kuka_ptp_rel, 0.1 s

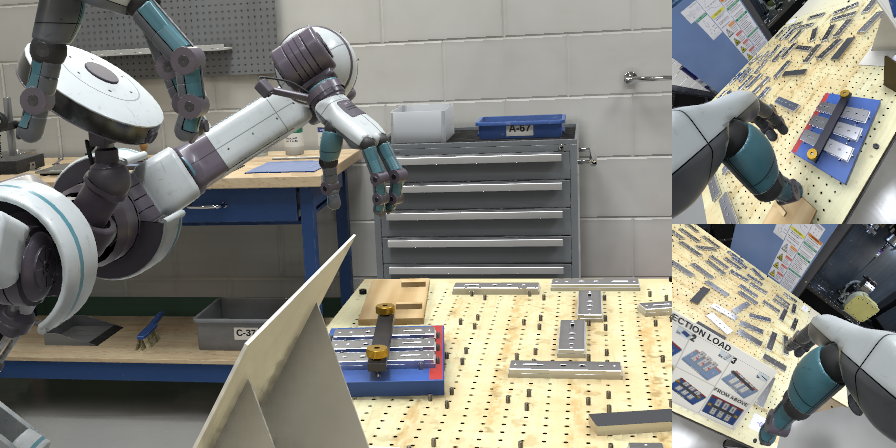R joints 32 116 32 52 112 -92 -22, 561 -810 444, 0 0 -100, 100 0 0, 119, tips 21 -14 152, 30 130 154, 6 130 155. L joints 157 44 -86 124 91 -77 57, 592 17 225, 0 0 -100, -89 46 0, 80, tips 22 -8 153, 34 -108 155, 9 -108 154. Torso joints 273. Camera 944 -1650 521, -22 96 -19, 97 22 -6

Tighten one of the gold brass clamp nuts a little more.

END
